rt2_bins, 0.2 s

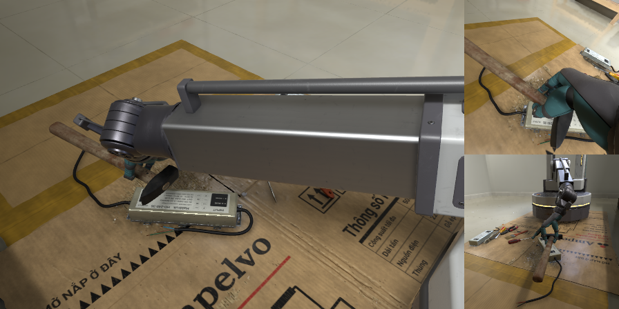R 832 190 116, 25 25 -93, 37 -92 -15, 20, tips 18 36 123, 23 74 124, 4 68 126, -18 142 93, -39 121 81. Camera 325 434 655, 51 -53 -68, -72 -69 0

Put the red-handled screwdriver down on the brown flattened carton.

0 116 104 130 127 128 125 242 128 128 128 128 128 128 128 128 128 128 128 128 128 128 128
